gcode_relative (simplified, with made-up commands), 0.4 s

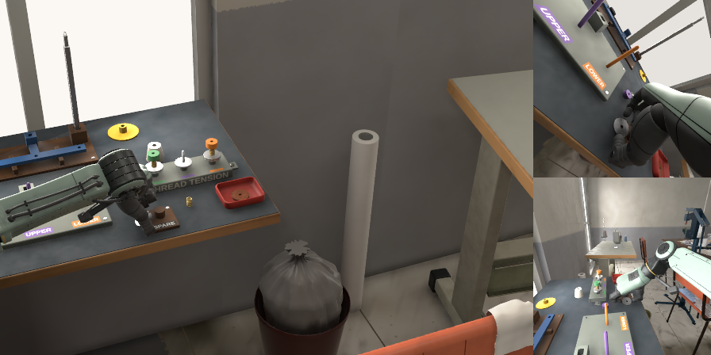R 410 -257 788, 20 -31 -93, 88 48 3, 25, tips 22 25 130, 22 88 132, 8 52 88, -14 48 78. Camera -969 -651 1916, 81 9 -58, 12 -99 1

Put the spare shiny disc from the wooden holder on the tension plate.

G91 G1 X0.5 Y-0.6 Z-1.8 A0.0 B0.0 C0.0 S29.2
M100 (thumb) 0.2 -1.7 -1.0
M100 (index) 0.1 0.6 -1.5
M100 (middle) -0.3 0.6 1.2
